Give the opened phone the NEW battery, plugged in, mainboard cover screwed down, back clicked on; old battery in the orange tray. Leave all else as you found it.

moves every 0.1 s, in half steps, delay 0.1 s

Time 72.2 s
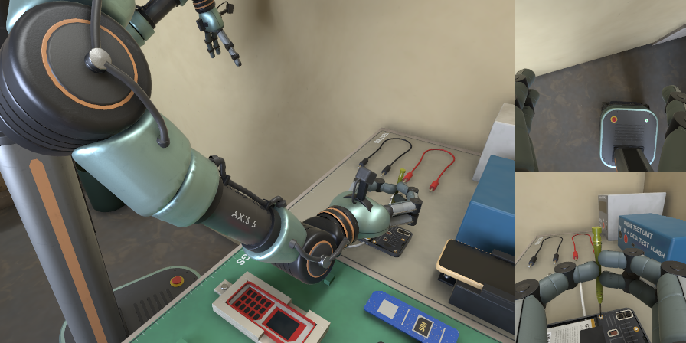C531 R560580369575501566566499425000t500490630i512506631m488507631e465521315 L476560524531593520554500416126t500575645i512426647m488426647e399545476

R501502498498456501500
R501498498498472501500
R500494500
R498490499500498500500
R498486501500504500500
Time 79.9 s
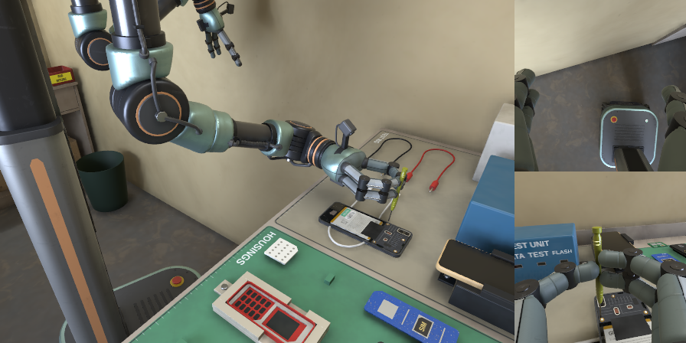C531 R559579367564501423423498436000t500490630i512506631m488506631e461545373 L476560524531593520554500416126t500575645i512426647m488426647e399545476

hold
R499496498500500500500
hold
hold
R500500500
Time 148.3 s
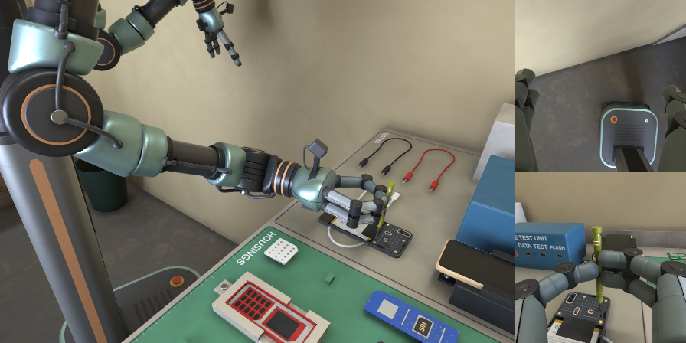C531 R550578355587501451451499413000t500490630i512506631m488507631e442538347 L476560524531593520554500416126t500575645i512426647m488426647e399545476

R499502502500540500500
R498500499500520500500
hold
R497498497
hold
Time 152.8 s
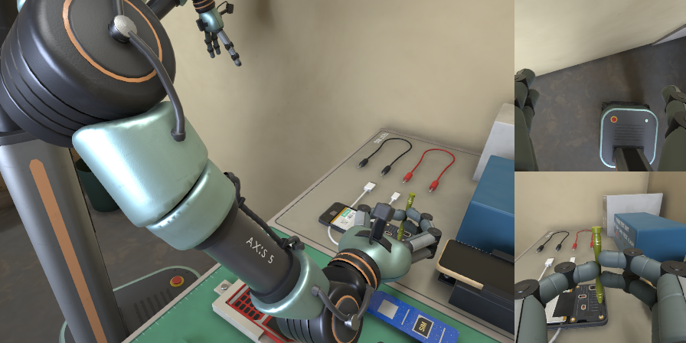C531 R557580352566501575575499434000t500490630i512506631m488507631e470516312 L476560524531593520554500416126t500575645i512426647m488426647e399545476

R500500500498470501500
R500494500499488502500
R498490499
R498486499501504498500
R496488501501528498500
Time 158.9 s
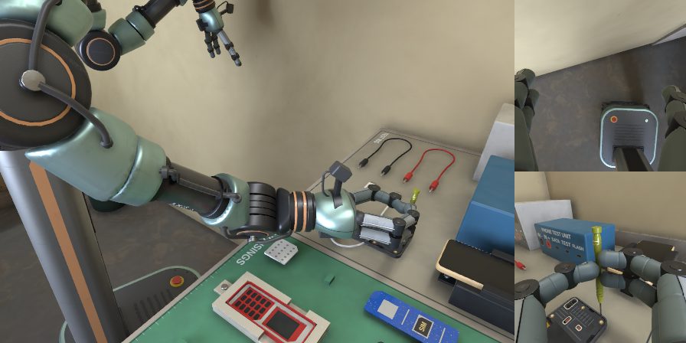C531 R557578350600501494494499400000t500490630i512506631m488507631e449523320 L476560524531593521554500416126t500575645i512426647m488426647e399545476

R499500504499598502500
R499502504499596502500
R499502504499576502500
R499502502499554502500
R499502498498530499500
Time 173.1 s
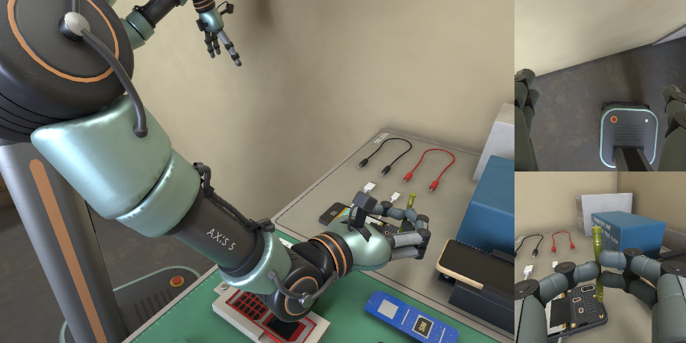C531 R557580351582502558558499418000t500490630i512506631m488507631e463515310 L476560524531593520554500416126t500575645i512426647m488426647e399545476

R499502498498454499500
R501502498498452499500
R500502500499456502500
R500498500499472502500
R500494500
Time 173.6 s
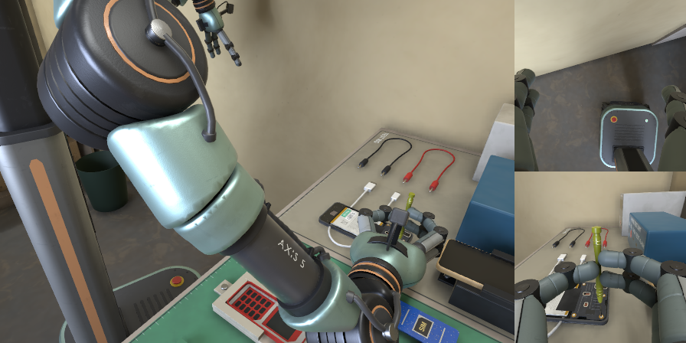C531 R557580352554502584584499446000t500490630i512506631m488507631e475518314 L476560524531593520554500416126t500575645i512426647m488426647e399545476

R498490499
R498486501498504499500
R498488501498528499500
R496490501501556498500
R491496502500570500500
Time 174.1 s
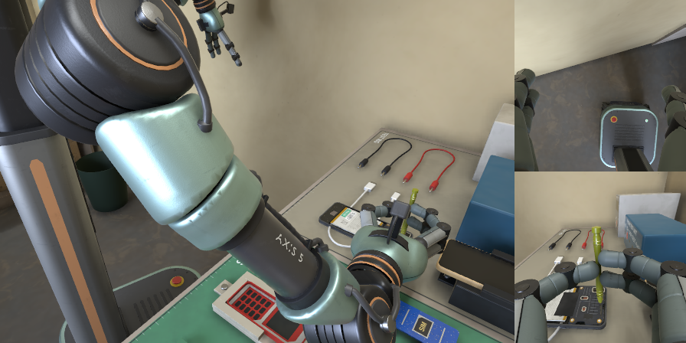C531 R558579352563503578578498437000t500490630i512506631m488507631e474515311 L476560524531593521554500416126t500575645i512426647m488426647e399545476

R491498502500574500500
R493498502500576500500
R495498503500578500500
R497498503500578500500
R499498502500582500500
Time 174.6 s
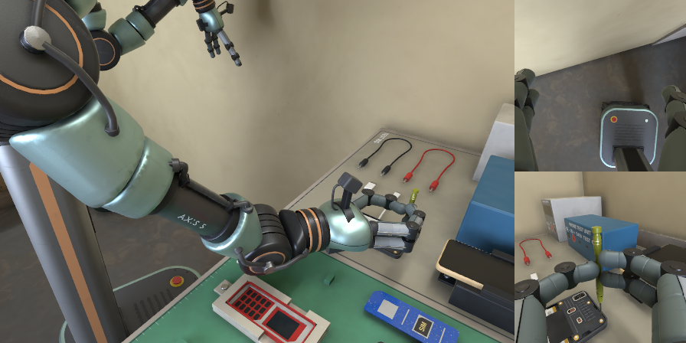C531 R557578351598502522522499402000t500490630i512506631m488507631e455516312 L476560524531593521554500416126t500575645i512426647m488426647e399545476

R499498502500584500500
R499500504500588500500
R499502504499586502500
R499504504499570502500
R498504501499546502500
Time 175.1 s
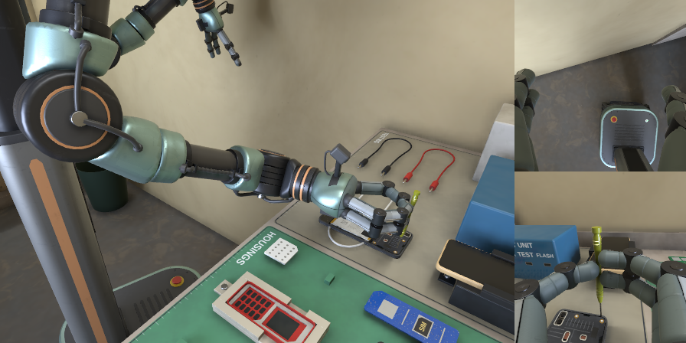C531 R557578350586503449449499414000t500490630i512506631m488507631e447536340 L476560524531593520554500416126t500575645i512426647m488426647e399545476

R498502499499524502500
hold
hold
hold
R498500499
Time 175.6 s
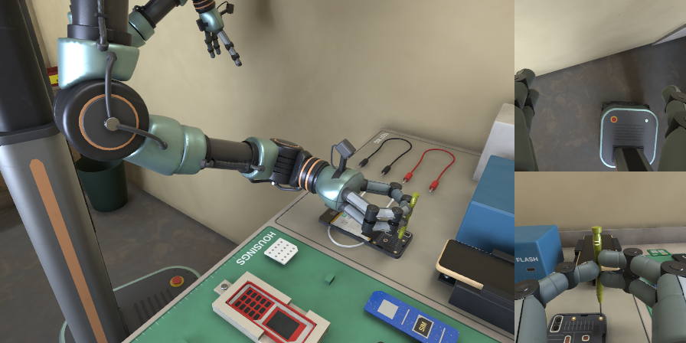C531 R557579350577503436436499423000t500490630i512506631m488507631e451541350 L476560524531593520554500416126t500575645i512426647m488426647e399545476

R498502499
R498504499
R499504498
R499504498
R498504499
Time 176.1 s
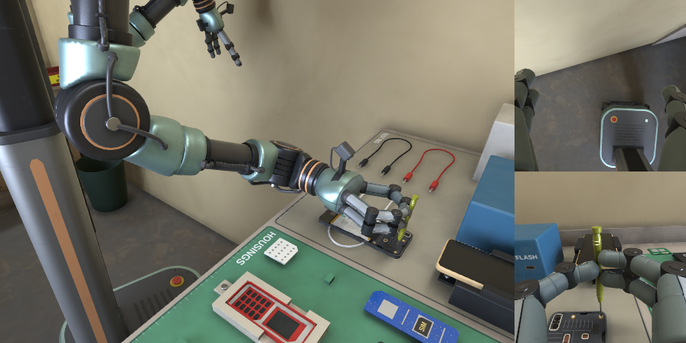C531 R557580350577503437437498423000t500490630i512506631m488507631e452541350 L476560524531593520554500416126t500575645i512426647m488426647e399545476

hold
R498502499500500500500
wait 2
R498498499
R498496499
hold
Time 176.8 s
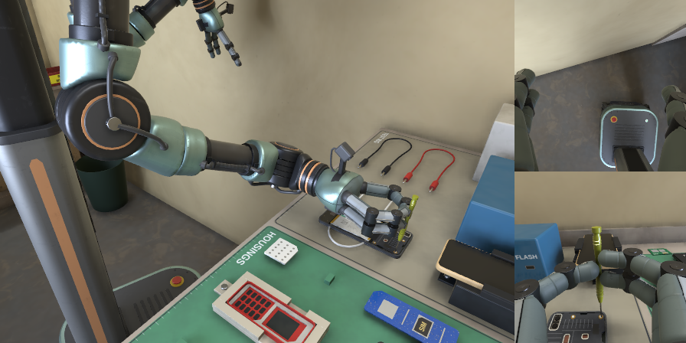C531 R557580350577503437437498423000t500490630i512506631m488507631e452541350 L476560524531593520554500416126t500575645i512426647m488426647e399545476

hold
R500500500
R500504500
hold
hold
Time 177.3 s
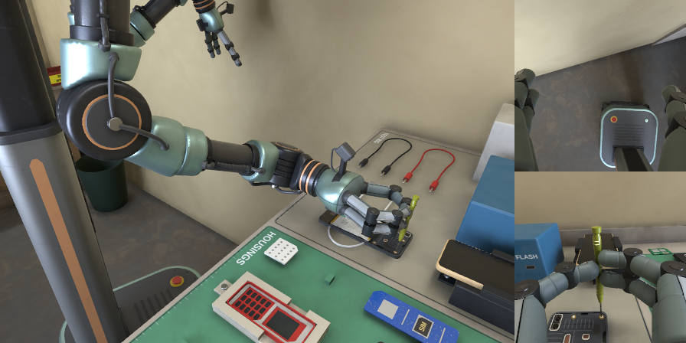C531 R557580350577503437437498423000t500490630i512506631m488507631e452541350 L476560524531593520554500416126t500575645i512426647m488426647e399545476

R496502499500482500500
R494502498500464500500
R495502496501456498500
R495502495501454498500
R497502495500452500500
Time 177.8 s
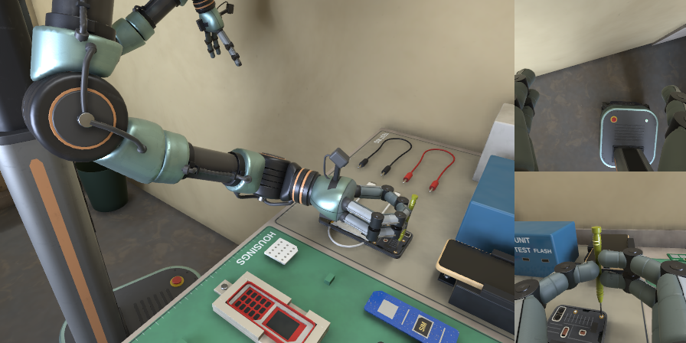C531 R557580350590502456456499410000t500490630i512506631m488507631e448537342 L476560524531593520554500416126t500575645i512426647m488426647e399545476

R497502497499452502500
R497502497501454502500
R497504497501454502500
R499504496500452500500
R497504495500454500500
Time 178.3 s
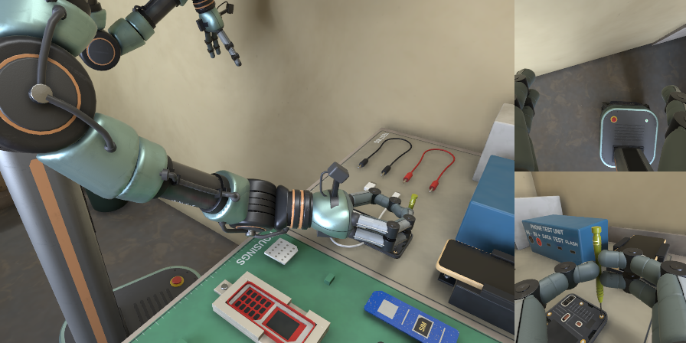C531 R557580351600502496496499400000t500490630i512506631m488507631e448527325 L476560524531593520554500416126t500575645i512426647m488426647e399545476

R497502497499454502500
R499502498499452502500
R499502496499452502500
R499502496500454500500
R499502498500454500500
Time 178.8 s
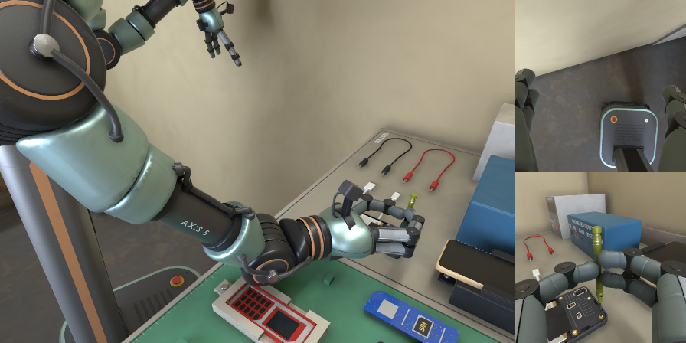C531 R557580351593502536536499407000t500490630i512506631m488507631e456517313 L476560524531593520554500416126t500575645i512426647m488426647e399545476

R499502498500454500500
R501502498498454501500
R501502498498458501500
R501498498499472502500
R498494499
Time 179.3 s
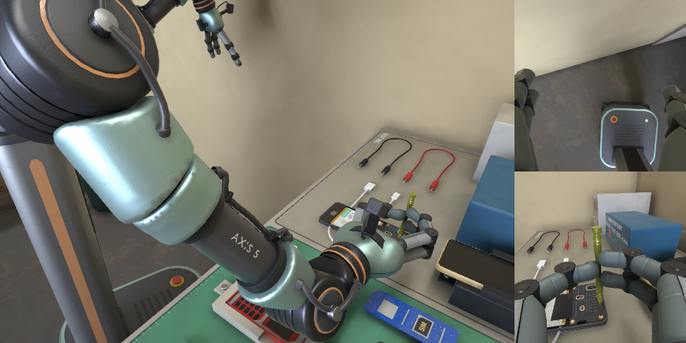C531 R557580352573502568568498427000t500490630i512506631m488507631e467515311 L476560524531593520554500416126t500575645i512426647m488426647e399545476

R498490499
R498486499498504499500
R499486502501530498500
R497492503501556498500
R493496504500570500500
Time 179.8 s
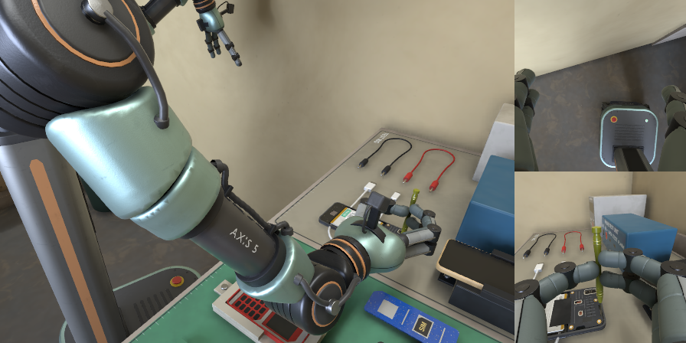C531 R558578351580502560560499420000t500490630i512506631m488507631e467513309 L476560524531593521554500416126t500575645i512426647m488426647e399545476

R493498504500576500500
R495498503500580500500
R497498503500582500500
R497498503500586500500
R499500504499596502500
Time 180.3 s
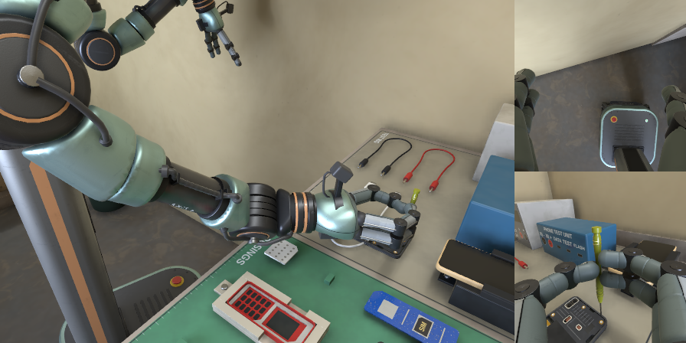C531 R557578350600502496496499400000t500490630i512506631m488507631e450522319 L476560524531593521554500416126t500575645i512426647m488426647e399545476

R499500504499600502500
R499502504499598502500
R499504504499580502500
R501504502499556502500
R499500498500530500500
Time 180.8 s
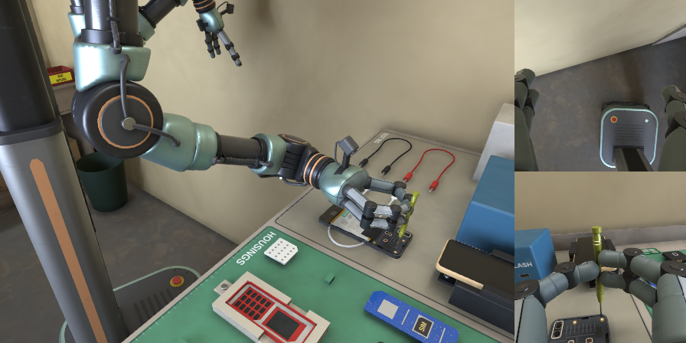C531 R557579350567503426426499433000t500490630i512506631m488507631e455542354 L476560524531593520554500416126t500575645i512426647m488426647e399545476

R497498497500512500500
hold
hold
R500500500
R500502500
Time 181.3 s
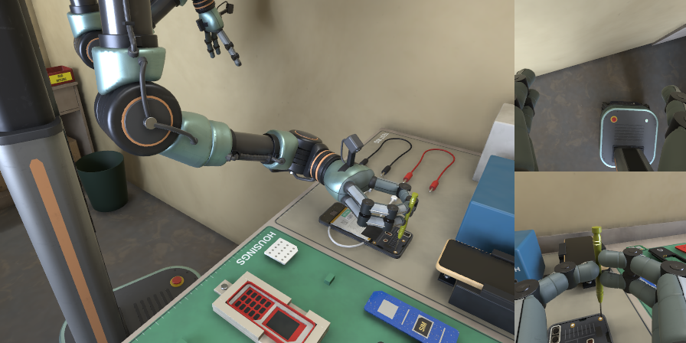C531 R556579350560503420420499440000t500490630i512506631m488507631e460544359 L476560524531593520554500416126t500575645i512426647m488426647e399545476

R501504498
R499504498
R498504499
R498504499
R498502499
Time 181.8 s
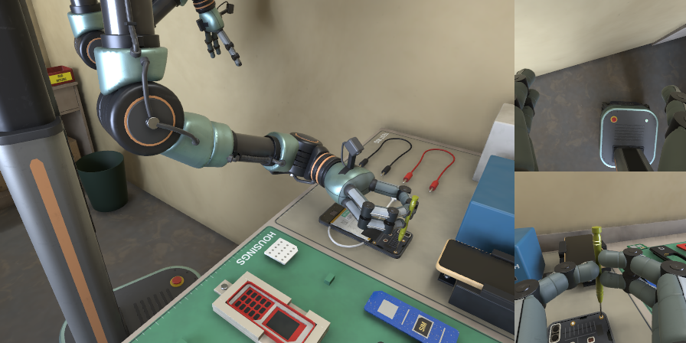C531 R557580350560503420420499440000t500490630i512506631m488507631e460544360 L476560524531593520554500416126t500575645i512426647m488426647e399545476

hold
R498502499500500500500
hold
R498502499500498500500
R496502499500482500500
R494502498500466500500
R495502496500456500500
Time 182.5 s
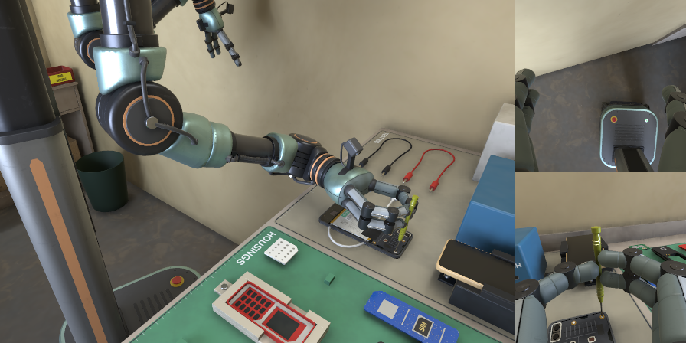C531 R557580350563502423423499437000t500490630i512506631m488507631e459544358 L476560524531593520554500416126t500575645i512426647m488426647e399545476

R495502496500454500500
R497502497500452500500
R497502497500452500500
R497502497500454500500
R497502497500454500500
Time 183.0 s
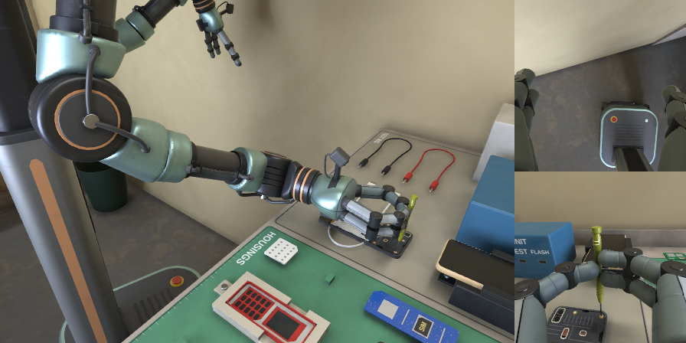C531 R557580350589502454454499411000t500490630i512506631m488507631e448537342 L476560524531593520554500416126t500575645i512426647m488426647e399545476

R497502495499454502500
R499502496501454502500
R499502496501452502500
R497504497500454500500
R497504497500454500500
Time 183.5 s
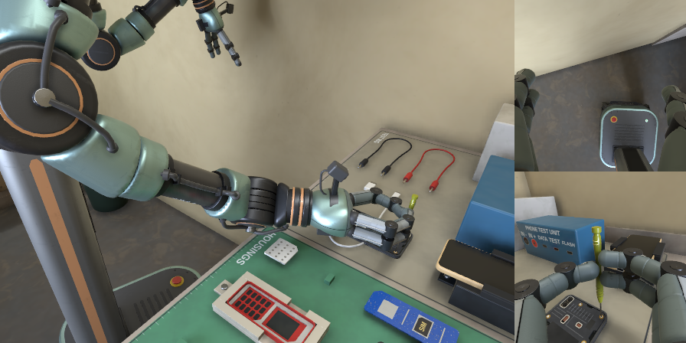C531 R557580350600502492492499400000t500490630i512506631m488507631e448527324 L476560524531593520554500416126t500575645i512426647m488426647e399545476

R499504498499454502500
R499504498499454502500
R499502496499454502500
R499502496500452500500
R499502498500454500500
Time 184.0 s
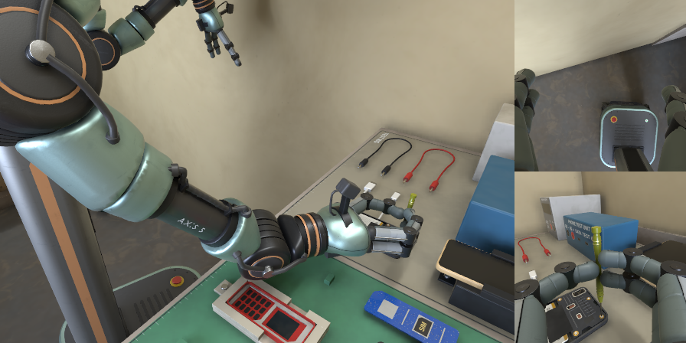C531 R557580351595502532532499405000t500490630i512506631m488507631e456517313 L476560524531593520554500416126t500575645i512426647m488426647e399545476

R499502498498452499500
R499502498498454501500
R499502498499454502500
R501502498499454502500
R501502498498454499500
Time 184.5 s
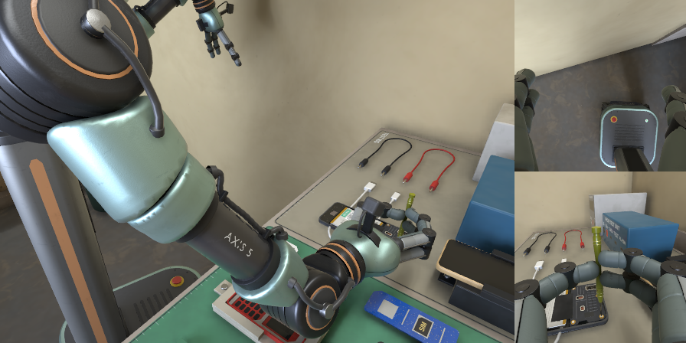C531 R557580351574502567567499426000t500490630i512506631m488507631e467515311 L476560524531593520554500416126t500575645i512426647m488426647e399545476

R501502498498456499500
R500498500499470502500
R500494500
R498490499
R498486499498504499500
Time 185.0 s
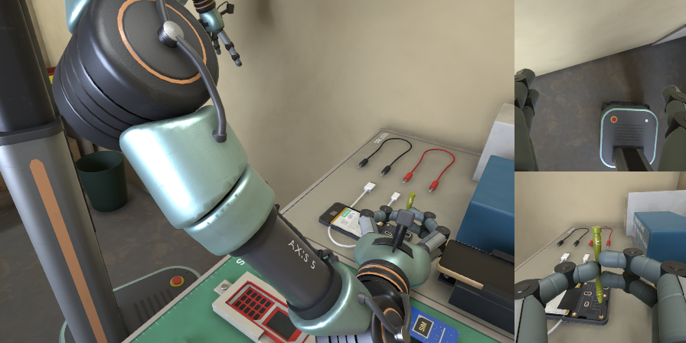C531 R557580352552502585585499448000t500490630i512506631m488507631e477518315 L476560524531593520554500416126t500575645i512426647m488426647e399545476

R496488501499530498500
R495490503501556498500
R491496502500570500500
R493496502500574500500
R493498502500576500500
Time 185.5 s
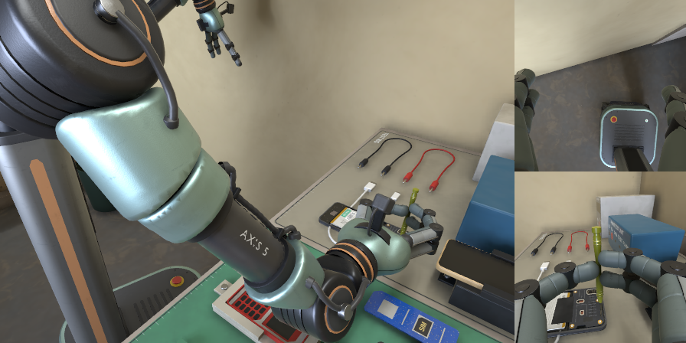C531 R558578351577502564564498423000t500490630i512506631m488507631e467512309 L476560524531593521554500416126t500575645i512426647m488426647e399545476

R495500503500578500500
R497500503500580500500
R499498502500582500500
R499498502500586500500
R498500501498590499500
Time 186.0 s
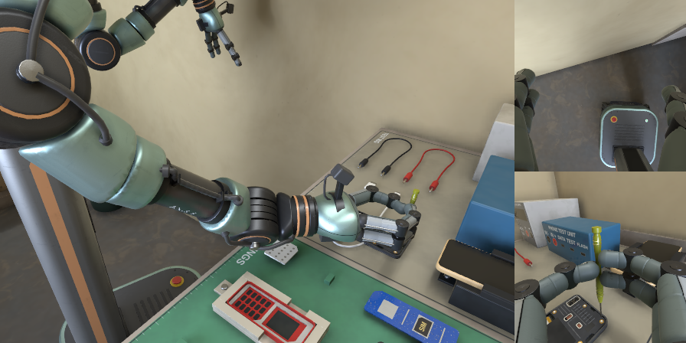C531 R557578350600502501501499400000t500490630i512506631m488507631e449523320 L476560524531593521554500416126t500575645i512426647m488426647e399545476

R499502504499586502500
R499504504499568502500
R499502504499546502500
R498500499500524500500
hold
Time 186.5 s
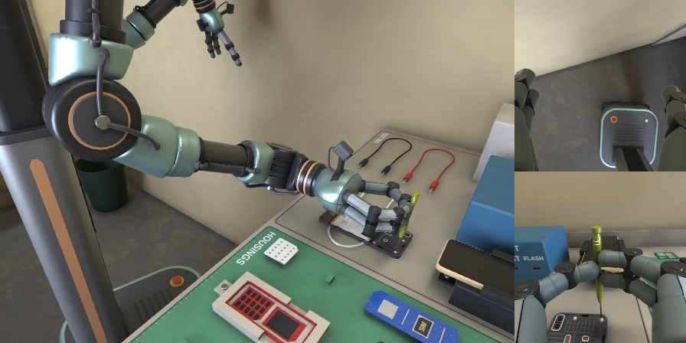C531 R557579350580502440440499420000t500490630i512506631m488507631e451540348 L476560524531593520554500416126t500575645i512426647m488426647e399545476

R497498497500500500500
hold
hold
R500500500
R500504500
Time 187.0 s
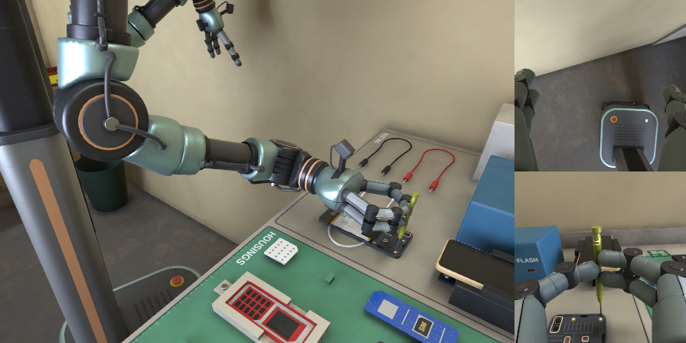C531 R557579350577503437437499423000t500490630i512506631m488507631e451541350 L476560524531593520554500416126t500575645i512426647m488426647e399545476

R498504499
R498504499
R498504499
R498504499
hold
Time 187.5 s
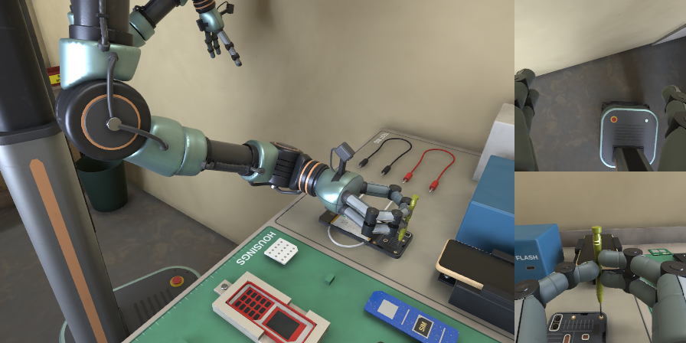C531 R557580350577502437437499422000t500490630i512506631m488507631e452541350 L476560524531593520554500416126t500575645i512426647m488426647e399545476

hold
R496502499500482500500
R496502499500464500500
R495502496500454500500
R497502495500454500500
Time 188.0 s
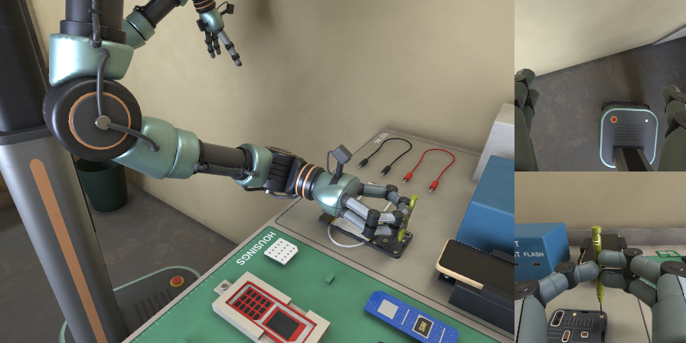C531 R557580350584502446446499416000t500490630i512506631m488507631e449539346 L476560524531593520554500416126t500575645i512426647m488426647e399545476

R497502495500454500500
R497502497499454502500
R497502497499454502500
R497504495499452502500
R499504496502452501500
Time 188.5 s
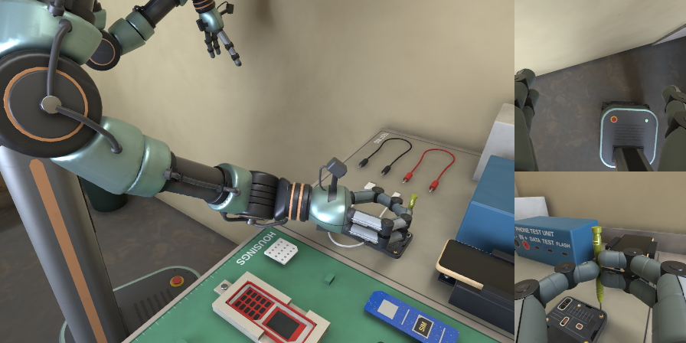C531 R557580350599502484484498401000t500490630i512506631m488507631e447529328 L476560524531593520554500416126t500575645i512426647m488426647e399545476

R497504495500452500500
R497502497499454502500
R499502498499454502500
R499502496499454502500
R499502496500454500500
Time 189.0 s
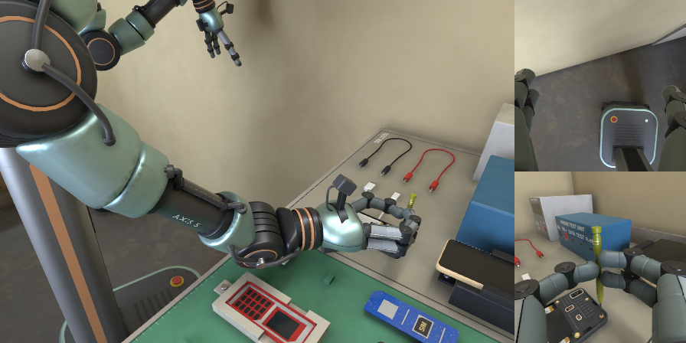C531 R557580351597502525525499403000t500490630i512506631m488507631e454519315 L476560524531593520554500416126t500575645i512426647m488426647e399545476

R499502498500454500500
R499502498500454500500
R501502498498454501500
R501502498498456501500
R501498498499472502500
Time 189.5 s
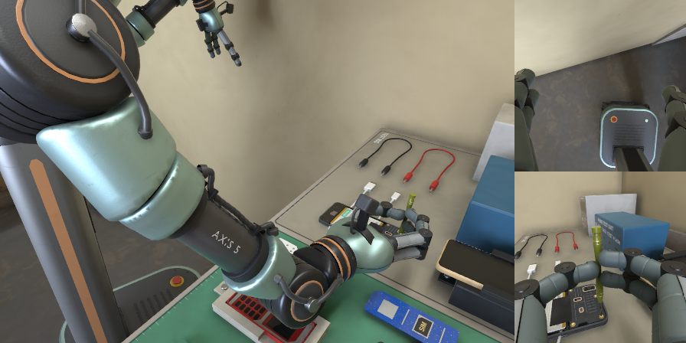C531 R557580351579502561561499421000t500490630i512506631m488507631e465515310 L476560524531593520554500416126t500575645i512426647m488426647e399545476

R498494499499488502500
R498490499
R498486499500504500500
R498486501501530498500
R495492503499556498500
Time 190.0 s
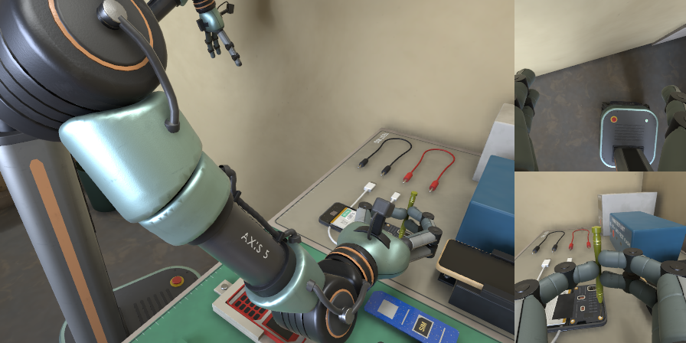C531 R557579351572503570570499428000t500490630i512506631m488507631e468513309 L476560524531593521554500416126t500575645i512426647m488426647e399545476

R493496504500572500500
R493498504500576500500
R495498503500578500500
R499498504500582500500
R499498504500588500500
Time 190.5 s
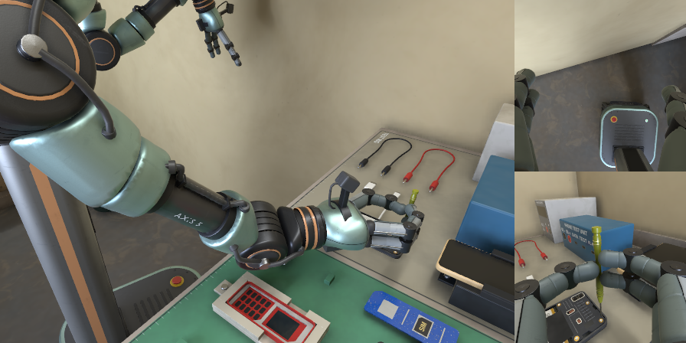C531 R557578351598502517517499401000t500490630i512506631m488507631e452519315 L476560524531593521554500416126t500575645i512426647m488426647e399545476

R499500504498596499500
R499502504499598502500
R499502504499594502500
R499502504499580502500
R499502502499558502500
